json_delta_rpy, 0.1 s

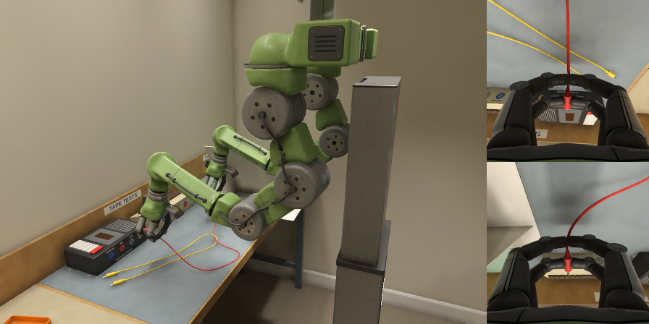R 497 -214 107, 26 -1 -97, 0 100 -1, 0, tips 18 -6 129, 18 6 130, -18 10 128, -18 -11 128. L 496 160 108, 26 -3 -97, -1 100 -3, 0, tips 19 6 129, 18 -5 129, -18 -10 129, -18 10 128. Base. Camera -179 914 660, 41 -86 -31, -91 -42 -2

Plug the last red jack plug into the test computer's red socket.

{"right": {"position": {"x": 3.6, "y": 0.7, "z": -2.8}, "rotation": {"roll": 0.2, "pitch": 0.7, "yaw": 0.0}}, "left": {"position": {"x": 3.6, "y": 0.9, "z": -2.9}, "rotation": {"roll": 0.2, "pitch": 0.7, "yaw": 0.0}}}
